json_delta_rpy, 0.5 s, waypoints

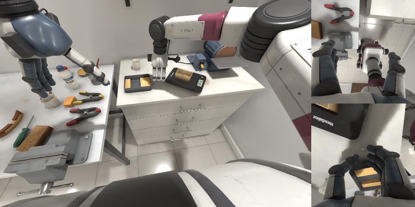R 709 -102 54, 0 1 -100, -98 19 0, 17, tips 0 -18 145, 23 17 146, 0 16 146, -23 17 147. L 489 169 240, 0 0 -100, 0 -100 0, 126, tips 0 76 145, 23 -74 147, 0 -74 147, -23 -74 147. Camera 246 -11 427, 60 -9 -79, -15 -99 0

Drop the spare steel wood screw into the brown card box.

{"right": {"position": {"x": 0.2, "y": -5.5, "z": -32.2}, "grip": 0.15, "thumb": {"thumb_x": 0.0, "thumb_y": -0.5, "thumb_z": 0.2}, "index": {"index_x": 0.0, "index_y": 0.2, "index_z": 0.0}, "middle": {"middle_x": 0.0, "middle_y": 1.0, "middle_z": 0.0}, "ring": {"ring_x": 0.0, "ring_y": 0.0, "ring_z": 0.2}}, "left": {"position": {"x": -0.1, "y": 0.3, "z": 0.0}}}
